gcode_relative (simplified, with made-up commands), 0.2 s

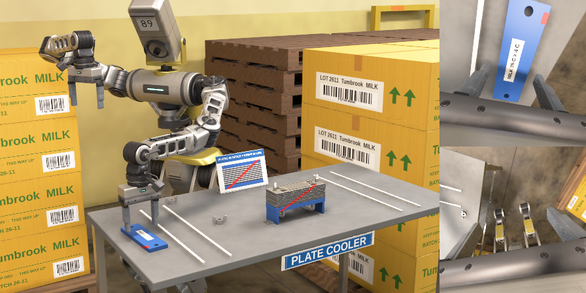R 398 -69 328, 0 0 -100, 0 -100 0, 110. L 596 304 43, 0 0 -100, 91 -42 0, 74. Base. Camera 1770 1291 658, -82 -51 -25, -52 85 -2

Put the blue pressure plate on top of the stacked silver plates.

T2 G91 G1 X0.8 Y-1.0 Z-1.8
